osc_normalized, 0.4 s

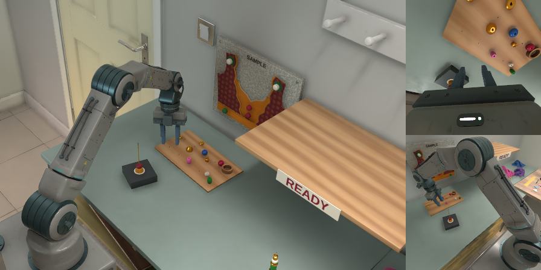R 602 147 957, -14 -18 -97, 62 -78 6, 38. Base. Camera -308 -917 2101, 56 55 -62, 73 -68 4

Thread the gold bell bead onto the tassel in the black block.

[0.326, -0.015, -0.129, -0.073, 0.125, 0.406, 0.31, 0.000, 0.000, 0.000]
